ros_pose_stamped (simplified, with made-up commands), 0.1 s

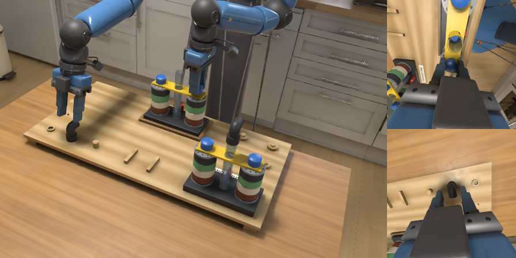R 644 -229 118, 26 -1 -97, -1 -100 0, 43. L 421 57 183, 0 -1 -100, -100 8 0, 31. Base. Camera 1306 384 741, -75 -27 -60, -40 91 8
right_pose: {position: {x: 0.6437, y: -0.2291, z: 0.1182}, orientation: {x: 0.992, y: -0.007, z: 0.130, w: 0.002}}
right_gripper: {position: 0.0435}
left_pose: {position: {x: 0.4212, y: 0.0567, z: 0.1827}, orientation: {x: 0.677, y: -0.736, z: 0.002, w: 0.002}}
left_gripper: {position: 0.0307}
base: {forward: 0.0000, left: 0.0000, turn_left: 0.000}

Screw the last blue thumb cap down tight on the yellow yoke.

right_pose: {position: {x: 0.6440, y: -0.2283, z: 0.1182}, orientation: {x: 0.992, y: -0.006, z: 0.129, w: 0.004}}
left_pose: {position: {x: 0.4216, y: 0.0580, z: 0.1815}, orientation: {x: 0.485, y: -0.875, z: 0.001, w: -0.002}}
left_gripper: {position: 0.0248}
base: {forward: 0.0001, left: 0.0002, turn_left: 0.000}
